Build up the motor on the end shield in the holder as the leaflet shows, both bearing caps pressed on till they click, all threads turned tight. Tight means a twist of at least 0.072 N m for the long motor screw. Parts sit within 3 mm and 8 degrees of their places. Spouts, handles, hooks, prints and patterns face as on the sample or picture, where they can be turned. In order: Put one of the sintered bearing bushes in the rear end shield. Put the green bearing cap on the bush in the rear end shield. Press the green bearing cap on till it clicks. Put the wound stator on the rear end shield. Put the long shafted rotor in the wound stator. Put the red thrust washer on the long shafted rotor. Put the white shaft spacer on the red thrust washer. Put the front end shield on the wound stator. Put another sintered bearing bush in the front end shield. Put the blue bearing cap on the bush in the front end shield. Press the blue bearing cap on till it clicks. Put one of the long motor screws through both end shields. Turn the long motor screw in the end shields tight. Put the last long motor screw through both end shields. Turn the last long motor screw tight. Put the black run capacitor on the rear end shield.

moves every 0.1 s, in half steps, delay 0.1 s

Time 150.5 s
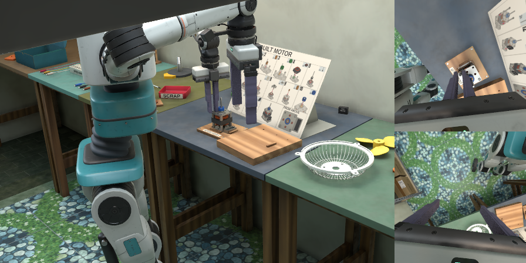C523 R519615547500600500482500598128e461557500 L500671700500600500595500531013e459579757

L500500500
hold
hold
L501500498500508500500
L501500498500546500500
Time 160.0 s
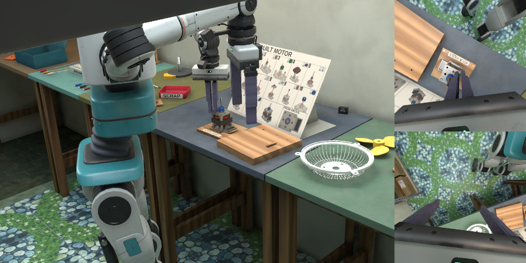C523 R519615547500600500482500598128e461556500 L500671700500600500405500532008e460576756

L500500500500608500500e500496500
L500500500500608500500
L500500500500610500500
L500500500500610500500e504494495
L500500500500608500500
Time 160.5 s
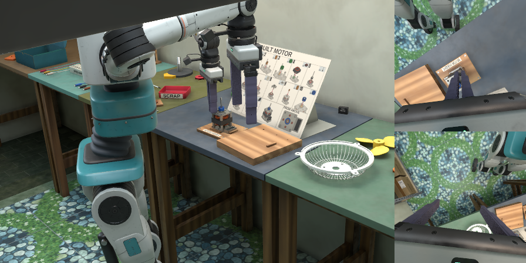C523 R519615547500600500482500598128e461556500 L500671699500600500480500598008e460575756

L500500500500608500500
L499500502500610500500
L499500502500602500510e501492498
L500500500500562500505
hold
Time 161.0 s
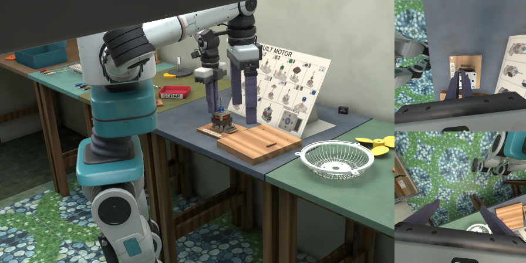C523 R519615547500600500482500598128e461557500 L500671700500600500569500572008e460574756

L500498500500504500500
hold
L500500500
L500500500502490501500
L500500500502452501500
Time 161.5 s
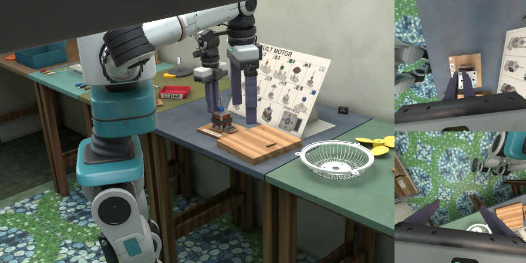C523 R519615547500600500482500598128e461557500 L500671700500600500572500570013e460573756

L500500500500412500500
L500500500500396500500
L500502500500392500500e499502502
L500500500500390500500
L500500500500390500500
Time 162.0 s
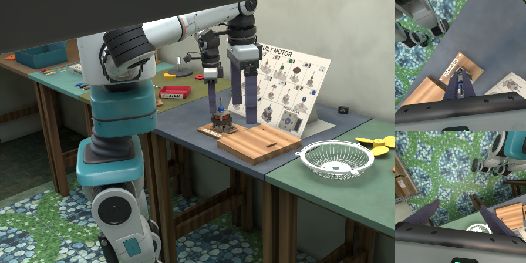C523 R519615547500600500482500598128e461556500 L500671700500600500494500600013e460574756

L500500500500392500500e501500498
L500500500500392500500
L500500500500392500500
L500500500500390500500
L502500501501390498500e500500500
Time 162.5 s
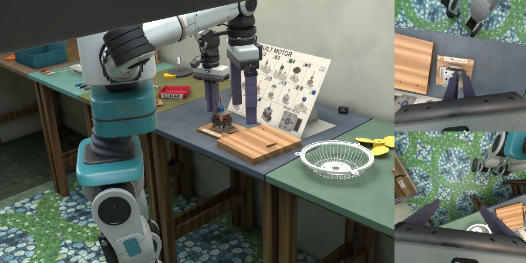C523 R519615547500600500482500598128e461557500 L500671700500600500411500545013e460575756

L500500500500392500500
L500500500500392500500
L499502502500390500500e501502498
L500500500500390500500
L501498498500392500500
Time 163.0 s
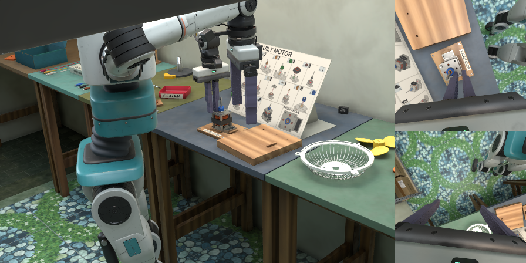C523 R519615547500600500482500598128e461557500 L500671700500600500416500445013e460576756

L500500500502392501500
L500500500502392501500e503500499
L500500500500390500500
L500500500501390498500
L500502500501392498500e500502500
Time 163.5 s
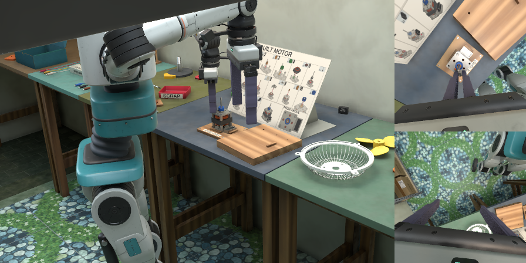C523 R519615547500600500482500598128e461557500 L501671700500600500505500400013e460577756

L500500500500392500500
L500498500500390500500
L500500500500390500500e500502500
L500502500500392500500
L500500500500392500500
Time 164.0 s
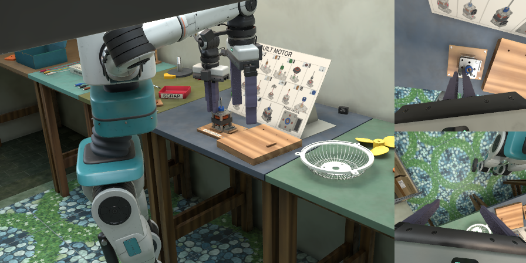C523 R519615547500600500482500598128e461556500 L500671699500600500589500454013e459578757

L499500502500390500500e501504498
L500500500500398500500
L500500500500438500500
L500500500500478500500
hold
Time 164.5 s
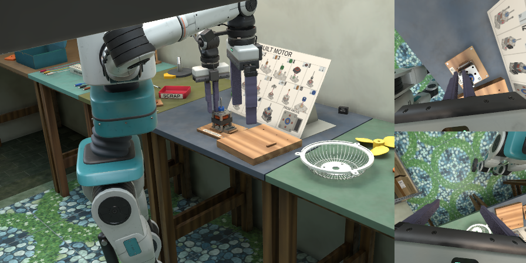C523 R519615547500600500482500598128e461556500 L500671700500600500595500532013e459579757

hold
L500500500500502500487
hold
hold
hold
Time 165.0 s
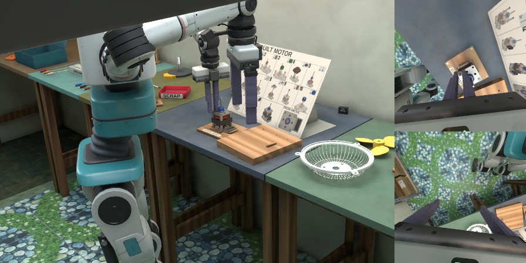C523 R519615547500600500482500598128e461556500 L500671700500600500595500532013e459579757

hold
hold
L500500500500508500500
L500500500500546500500
L500500500500586500500e503492497
L500500500500604500500
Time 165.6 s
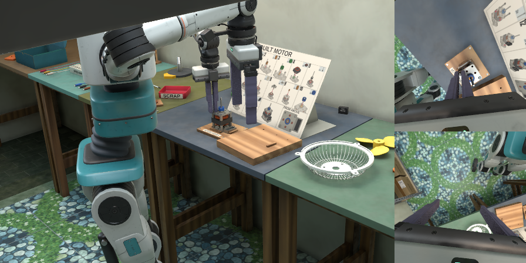C523 R519615547500600500482500598128e461556500 L500671700500600500599500517008e459579757

L500500500500608500500
L500500500500610500500e503494497
L500500500500610500500
L500500500500608500500
L500500500500608500500
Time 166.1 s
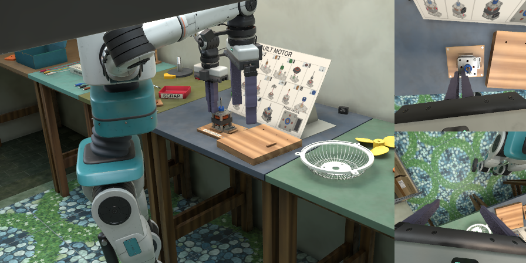C523 R519615547500600500482500598128e461556500 L500671700500600500565500424008e459578757

L500500500500610500500e503492497
L501500498500610500500
L501500498500608500500
L500500500500608500500
L502500501500610500500e503494497
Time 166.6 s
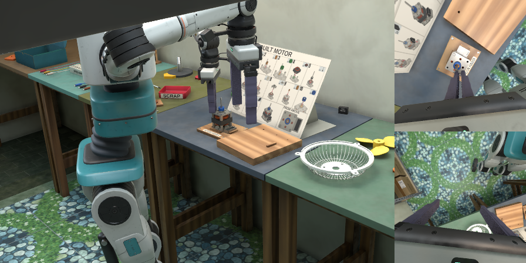C523 R519615547500600500482500598128e461556500 L500671700500600500468500405008e459577756

L500500500500610500500
L500500500500608500500
L500500500500608500500e500494500
L500500500500610500500
L500500500500610500500
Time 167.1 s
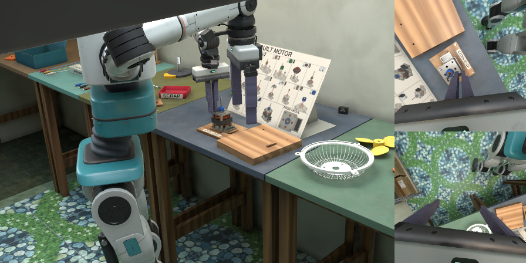C523 R519615547500600500482500598128e461556500 L500671700500600500402500480008e460576756

L500500500499608502500
L500500500499608502500e503492497
L500500500500610500500
L500500500500610500500
L500498500500608500500e503496497
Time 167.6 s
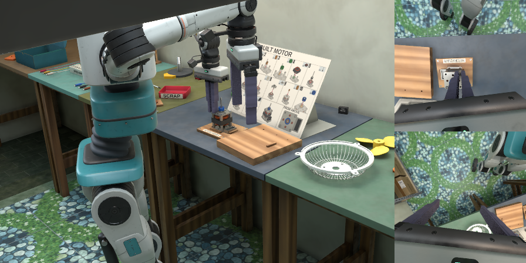C523 R519615547500600500482500598128e461557500 L500671700500600500434500575008e460575756

L500498500500608500500
L500498500500610500500
L500498500500610500500e500494500
L500498500500608500500
L500498500500600500510
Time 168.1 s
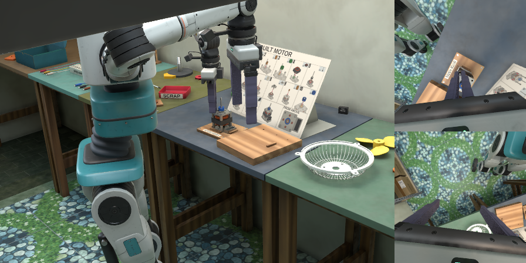C523 R519615547500600500482500598128e461556500 L500672700500600500531500595008e460574756

L500498500500562500504
L500498500500522500500
hold
hold
hold
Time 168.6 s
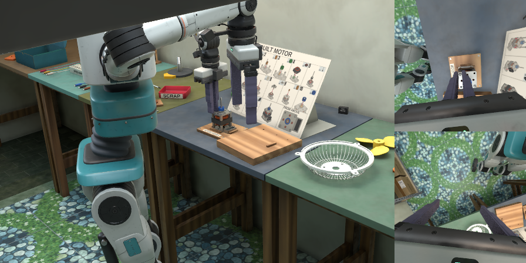C523 R519615547500600500482500598128e461556500 L500671700500600500572500569012e460574756

L500502500500492500500
L500502500500454500500e500496500
L500500500500412500500
L500498500500394500500
L498500499500392500500e500500500
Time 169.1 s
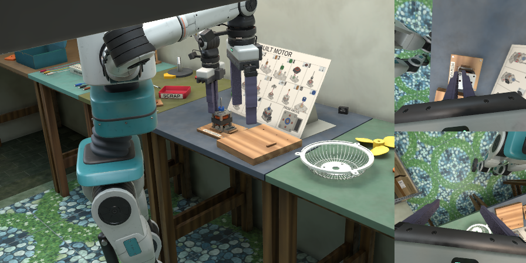C523 R519615547500600500482500598128e461557500 L501671700500600500544500590012e460574756

L500500500500392500500
L500500500500392500500
L500502500500390500500e500502500
L500500500500390500500
L500498500500392500500
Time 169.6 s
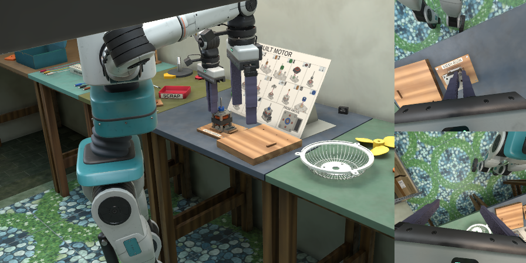C523 R519615547500600500482500598128e461557500 L500671700500600500445500584012e460575756

L500500500500392500500e500502500
L500502500500390500500
L500500500500390500500
L500500500500392500500e497502503
L500500500500392500500
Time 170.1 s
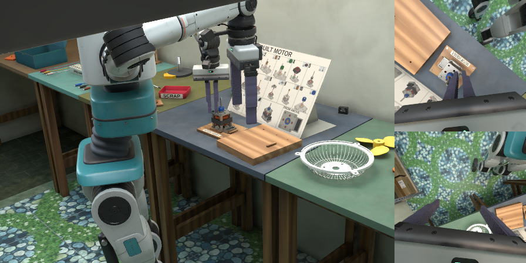C523 R519615547500600500482500598128e461557500 L500671699499600500400499494012e460576756

L500500500501390498500
L500500500503390499500e499500502
L500500500500392500500
L500500500500392500500
L500500500500390500500e500500500
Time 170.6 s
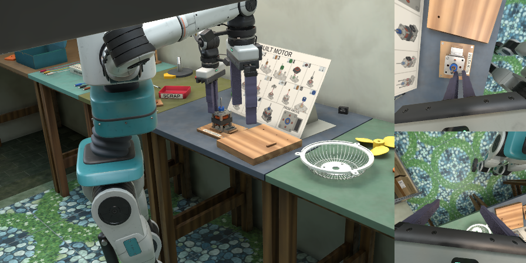C523 R519615547500600500482500598128e461557500 L500671699500600500454500411012e460577756

L500500500500390500500
L500500500500392500500
L500500500500392500500e500502500
L500500500500392500500
L500500500500390500500
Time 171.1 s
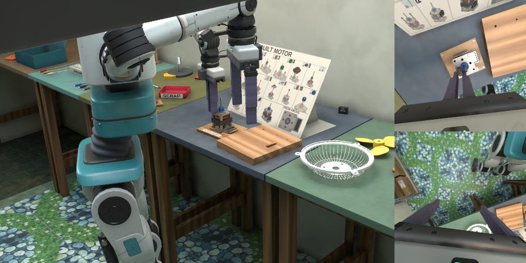C523 R519615547500600500482500598128e461556500 L500671700500600500554500416012e459578757

L500500500502390501500e503502499
L500500500502392501500
L500500500500392500500
L500500500500398500500e497502503
L500500500500436500500
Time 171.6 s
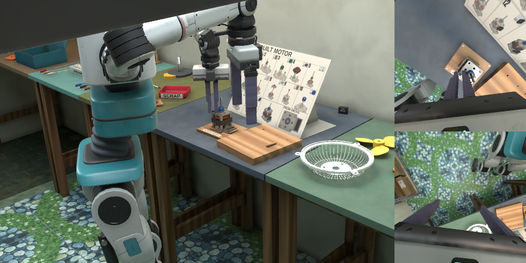C523 R519615547500600500482500598128e461556500 L500671700500600500600500504012e459579757

hold
hold
hold
L500500500500500500488
hold
hold
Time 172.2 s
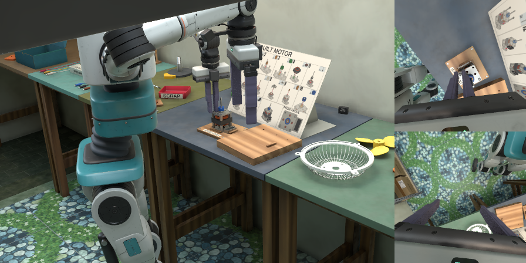C523 R519615547500600500482500598128e461556500 L500671700500600500595500532012e459579757

hold
hold
hold
L500500500500524500500
L500500500500566500500
L500500500500594500500e503494497
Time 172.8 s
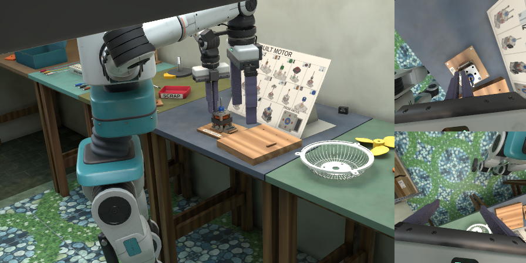C523 R519615547500600500482500598128e461556500 L500671700500600500597500525008e459579757

L500500500500602500500
L500500500500604500500
L500500500500604500500e503494497
L500500500500604500500
L502500501500604500500
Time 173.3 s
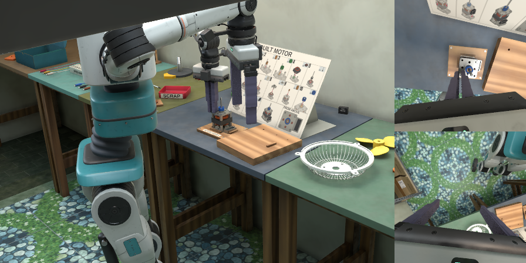C523 R519615547500600500482500598128e461557500 L500671700500600500576500435008e459578757

L502500501500604500500
L502500501500602500500e503494497
L500500500500602500500
L501500498500604500500
L501500498499604502500e503494499
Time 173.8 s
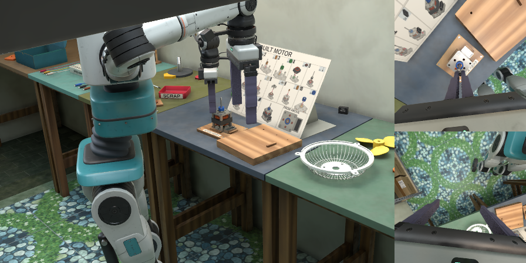C523 R519615547500600500482500598128e461556500 L500671700500600501488501401008e460577756

L500500500499604502500
L500500500498604499500
L500500500498604499500e497496501
L500500500500604500500
L500500500500604500500
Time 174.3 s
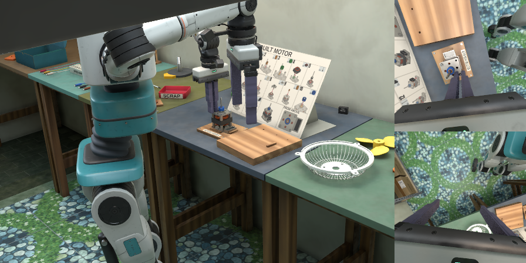C523 R519615547500600500482500598128e461556500 L500671700500600500410500456008e460576756

L500498500499604502500
L500498500499604502500e503492497
L501498498500604500500
L501498498500604500500
L501498498500604500500e503494497
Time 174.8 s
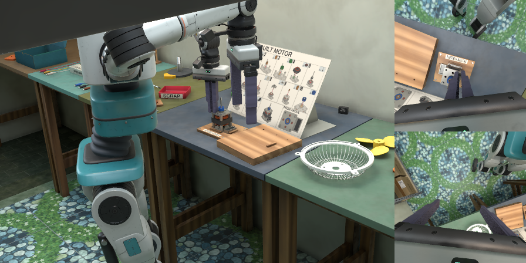C523 R519615547500600500482500598128e461556500 L500671700500600500414500551008e460575756

L500498500500604500500
L500498500500580500500
L500500500500538500500
hold
hold
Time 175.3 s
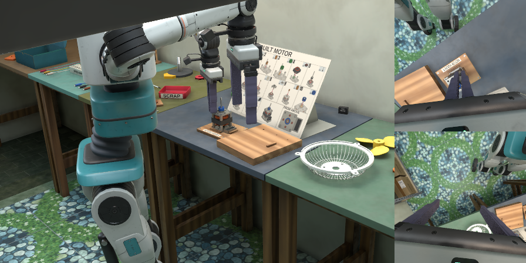C523 R519615547500600500482500598128e461556500 L500671700500600500473500596008e460575756

L500500500500532500500
L500500500500562500500
L500500500500572500500e500494500
L500500500500574500500
L500500500500574500500
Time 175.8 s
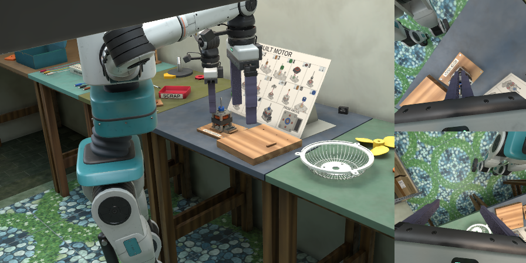C523 R519615547500600500482500598128e461556500 L500671700500600500510500600008e460574756

L500500500500568500500
L500500500500542500500
hold
hold
L500500500500500500510
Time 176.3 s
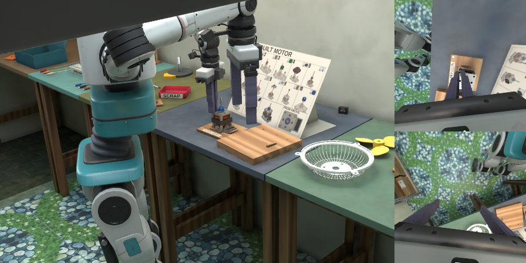C523 R519615547500600500482500598128e461556500 L500671700500600500554500584007e460574756

L500500500500500500505
hold
hold
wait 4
L500500500500486500500e500494500
L500500500500472500500
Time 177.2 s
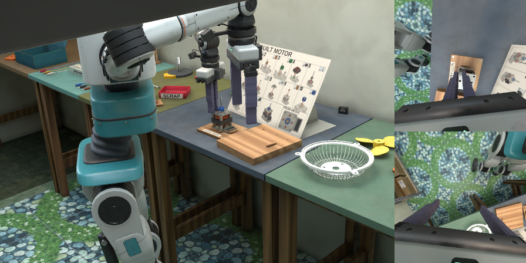C523 R519615547500600500482500598128e461556500 L500671700500600500554500584012e460574756

L501500498500468500500
L500500500500468500500
L500500500500470500500
L500500500500470500500
L500500500500468500500
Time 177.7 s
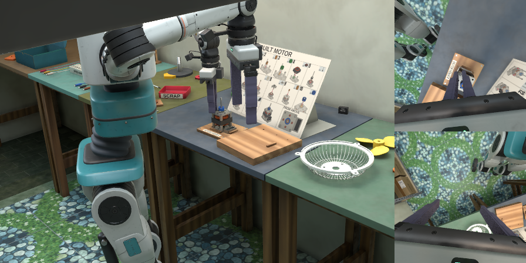C523 R519615547500600500482500598128e461556500 L500671700500600500528500596012e460574756

L500500500500470500500
L500500500500482500500
hold
hold
L500500500500500500488
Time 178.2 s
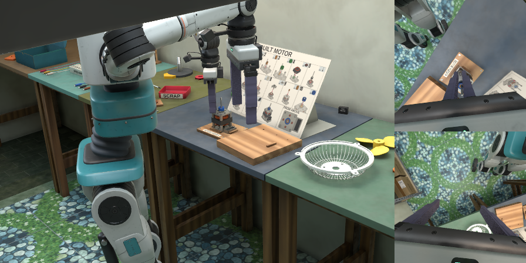C523 R519615547500600500482500598128e461556500 L500671700500600500507500600012e460575756

hold
hold
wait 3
L500500500500504500500
L500500500500514500500e500494500
L500500500500526500500
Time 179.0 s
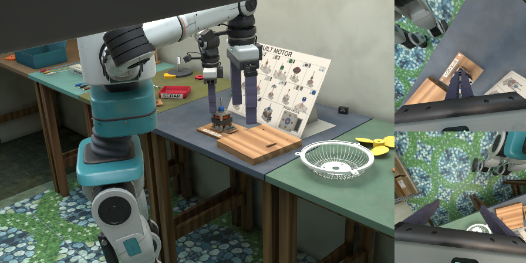C523 R519615547500600500482500598128e461556500 L500671700500600501508499600007e460575756

L500500500500532500500
L500500500500532500500
L500500500500532500500
L500500500500532500500
L500500500500532500500
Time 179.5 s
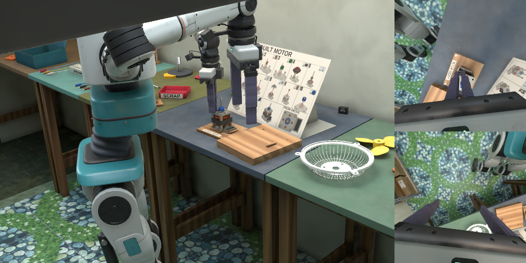C523 R519615547500600500482500598128e461556500 L500671700500600501535499594008e460574756

L500500500500530500500
L500500500500518500500
hold
hold
L500500500500500500510
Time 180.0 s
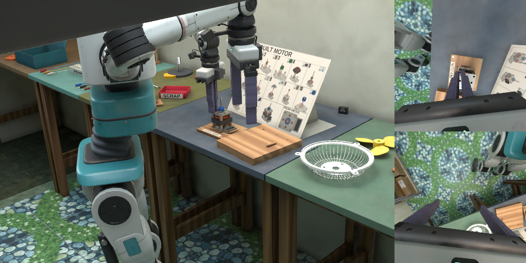C523 R519615547500600500482500598128e461556500 L500671700500600501553499585007e460574756

L500500500500500500505
hold
hold
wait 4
L500488500e498488499
L500470500
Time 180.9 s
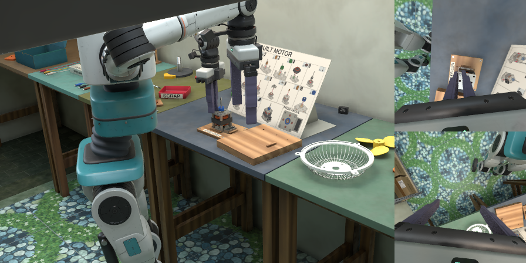C523 R519615547500600500482500598128e461556500 L500671700500600501553499585012e460574756

L501444498
L500420500
L500404500
L500402500499500502500e476462502
L500412500e482464498
